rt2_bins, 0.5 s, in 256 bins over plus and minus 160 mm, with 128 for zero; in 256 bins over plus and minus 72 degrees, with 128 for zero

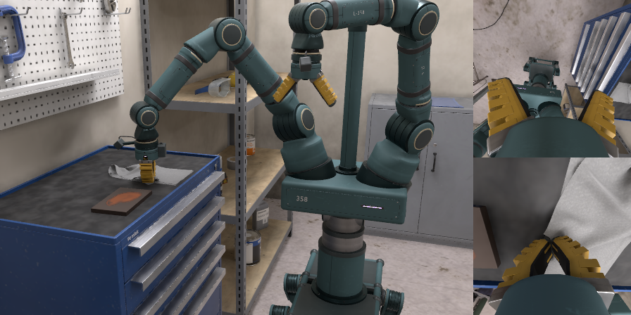R 363 -556 125, -7 -2 -100, -94 -33 7, 0. L 459 -74 393, 0 0 -100, 0 -100 0, 87. Camera 1574 128 604, -91 -30 -29, -32 95 0

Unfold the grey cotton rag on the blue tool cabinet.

0 124 125 149 127 128 132 251 128 128 128 128 128 128 1
